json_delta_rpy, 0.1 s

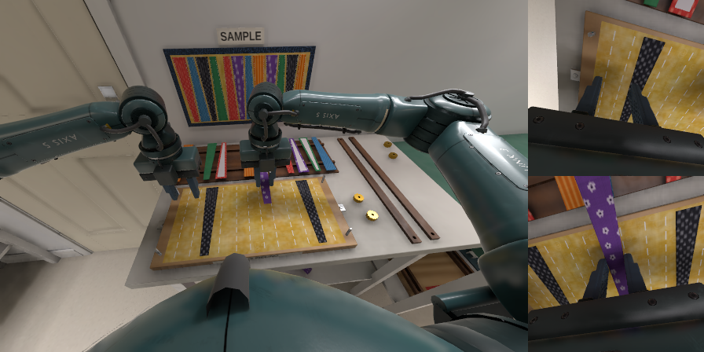R 430 -58 73, 2 0 -100, -3 -100 0, 24. L 409 141 81, 0 0 -100, -2 -100 0, 41. Base. Head -8 45. Camera 110 -11 415, 70 -10 -71, -14 -99 0

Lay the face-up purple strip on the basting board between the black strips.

{"right": {"position": {"x": -25.3, "y": -12.8, "z": -0.3}, "grip": 0.18}, "left": {"position": {"x": 23.8, "y": -15.4, "z": -2.5}, "grip": 0.39}}
